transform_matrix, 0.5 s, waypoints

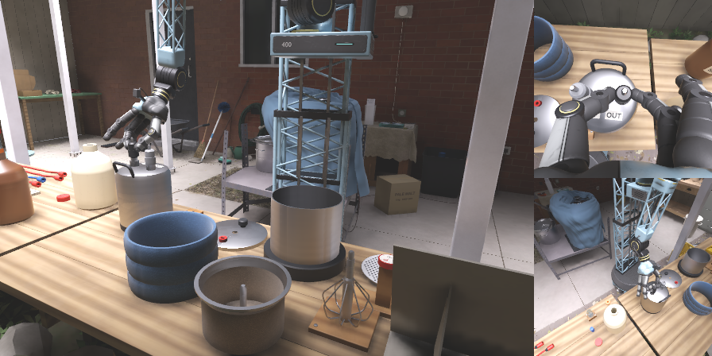R 538 -463 271, 64 -15 -76, -20 -98 3, 21, tips 0 -23 175, 30 95 176, 0 22 178, -30 102 174. Camera 1492 297 507, -91 -29 -29, -31 95 1
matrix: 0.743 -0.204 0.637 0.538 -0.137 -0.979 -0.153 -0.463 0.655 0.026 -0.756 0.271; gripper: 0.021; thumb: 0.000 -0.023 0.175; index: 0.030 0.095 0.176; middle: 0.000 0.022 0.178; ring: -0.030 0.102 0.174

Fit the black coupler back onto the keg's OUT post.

matrix: 0.743 -0.205 0.637 0.538 -0.137 -0.978 -0.154 -0.464 0.655 0.027 -0.755 0.260; gripper: 0.007; thumb: 0.000 0.003 0.164; index: 0.030 0.094 0.176; middle: 0.000 -0.021 0.155; ring: -0.030 0.108 0.170
